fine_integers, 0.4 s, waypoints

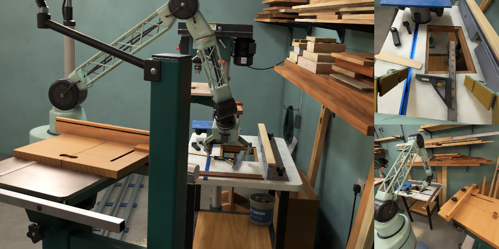R 775 139 22, 12 55 -83, 98 -22 -1, 176. Camera 612 -2020 684, -2 97 -23, 100 3 4
77532,13901,2185,-21030,-16851,-6384,17600

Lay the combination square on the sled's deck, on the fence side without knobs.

77513,13900,2193,-21039,-16850,-6415,12335
